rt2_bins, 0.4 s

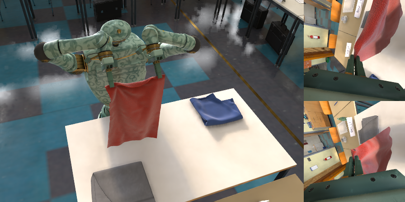R 484 -111 1306, 70 0 -71, -71 -2 -70, 4. L 479 127 1302, 69 1 -72, -72 -5 -69, 4. Base. Camera 1441 -277 2150, -67 26 -70, 32 95 4

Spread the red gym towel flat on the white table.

0 128 129 155 131 112 126 255 133 128 155 135 111 120 255 128 128 128
